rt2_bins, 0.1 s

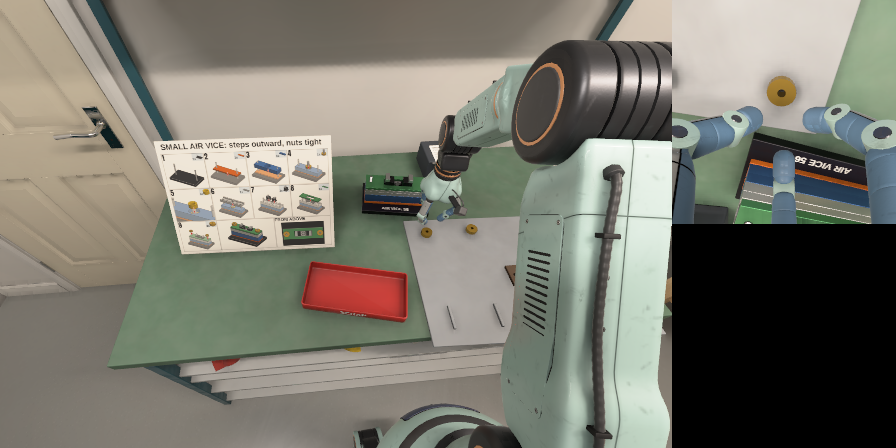R 529 -94 86, -1 0 -100, 37 93 0, 35, tips 0 -27 146, 21 12 146, -22 13 146. Base. Head -5 52. Camera 43 203 700, 61 -5 -79, -9 -100 0

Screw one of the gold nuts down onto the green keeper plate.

0 127 128 127 128 128 131 185 128 128 128 128 128 128 128 128 128 128 128 128 128 128
